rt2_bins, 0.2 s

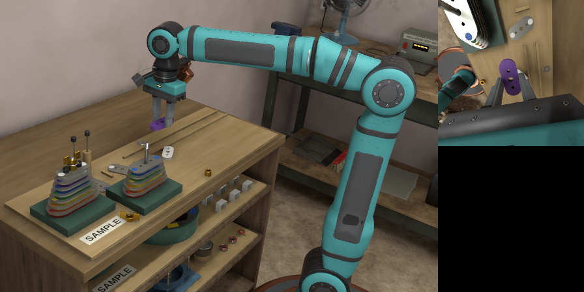R 540 212 157, 0 -1 -100, 100 9 0, 32. Camera -362 1136 772, 53 -71 -47, -76 -64 10

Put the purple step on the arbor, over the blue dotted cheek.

0 108 160 141 128 128 128 203
